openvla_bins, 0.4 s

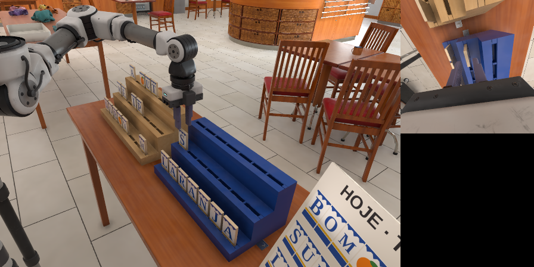R -52 -33 836, -2 85 53, 82 -28 49, 26. Base. Camera 592, 2 -85 -52

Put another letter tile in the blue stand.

108 70 142 128 128 128 61 128 128 128
